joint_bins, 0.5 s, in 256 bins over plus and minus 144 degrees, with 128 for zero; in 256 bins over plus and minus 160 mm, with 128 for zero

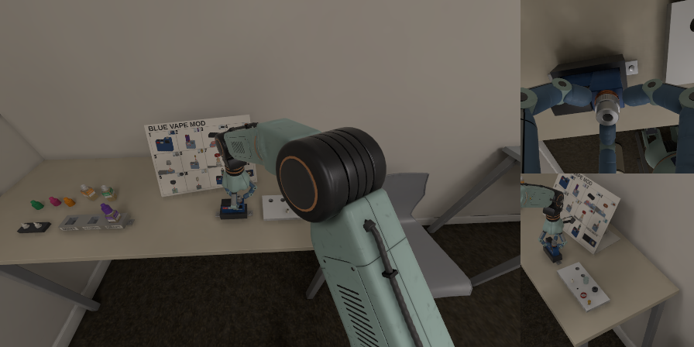R joints -27 36 76 -5 60 159, 510 267 936, 0 0 -100, -63 -78 1, 35, tips 0 -26 132, 22 12 132, -22 13 132. Torso joints 246. Camera 57 207 1498, 73 -3 -69, -4 -100 0

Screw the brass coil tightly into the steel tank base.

129 121 135 126 123 115 63 128 128 128 128 128 128 128 128 128 128
